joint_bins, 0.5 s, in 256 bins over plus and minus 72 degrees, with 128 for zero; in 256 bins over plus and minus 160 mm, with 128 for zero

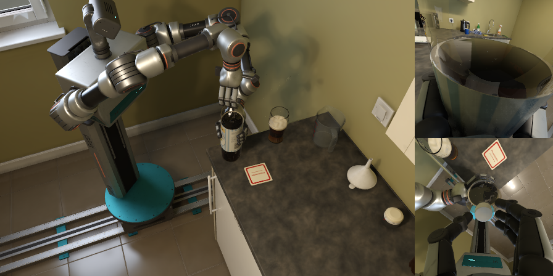R joints 132 -7 -112 59 139 -92 137, 593 51 338, 0 0 -100, 20 -98 0, 41, tips 0 -30 145, 23 28 146, 0 28 147, -23 28 147. L joints 102 40 -118 97 -138 -25 -35, 606 23 158, 29 -95 -11, -95 -30 8, 58, tips 0 41 144, 23 -32 145, 0 -35 146, -23 -39 146. Torso joints 690. Base. Camera 1010 -816 1250, -34 55 -76, 87 48 -4

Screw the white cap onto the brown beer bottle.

122 132 139 130 117 124 71 83 128 128 128 128 128 128 128 128 128 128 128 128 128 128 128 128 128 128 128 88 128 128 128 128 128 128 128 128 128 128 128 128 128 128 128 128
